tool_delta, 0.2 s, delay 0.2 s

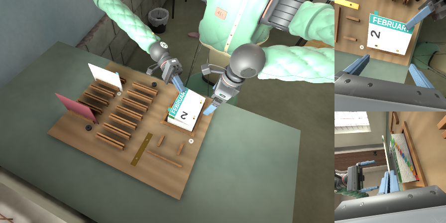R 75 609 484, 45 18 -87, -21 97 9, 3. L 175 551 399, -22 97 10, 41 0 91, 110. Base. Camera 1530, 2 85 53, 100 -2 0

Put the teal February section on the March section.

R500500498500500500513 L500500500 B500500500
